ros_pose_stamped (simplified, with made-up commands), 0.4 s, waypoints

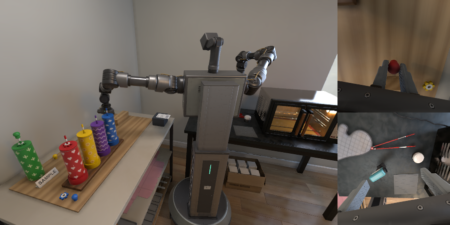R 564 -387 1114, 0 0 -100, 0 -100 0, 110. L 165 768 920, 0 1 -100, 45 89 0, 23. Base. Camera -942 248 1532, 90 2 -43, 3 -100 0
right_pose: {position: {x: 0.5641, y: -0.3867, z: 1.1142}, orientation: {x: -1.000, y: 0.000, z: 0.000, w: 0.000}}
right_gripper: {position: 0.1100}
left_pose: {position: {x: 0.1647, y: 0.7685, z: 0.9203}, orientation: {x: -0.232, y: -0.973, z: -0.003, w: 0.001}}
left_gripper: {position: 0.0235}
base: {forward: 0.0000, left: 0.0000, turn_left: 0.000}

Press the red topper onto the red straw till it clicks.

right_pose: {position: {x: 0.5636, y: -0.3865, z: 1.1142}, orientation: {x: -1.000, y: 0.000, z: 0.000, w: 0.000}}
left_pose: {position: {x: 0.0280, y: 0.7976, z: 0.9888}, orientation: {x: -0.232, y: -0.973, z: -0.002, w: 0.000}}
left_gripper: {position: 0.0136}
base: {forward: 0.0001, left: 0.0000, turn_left: 0.000}
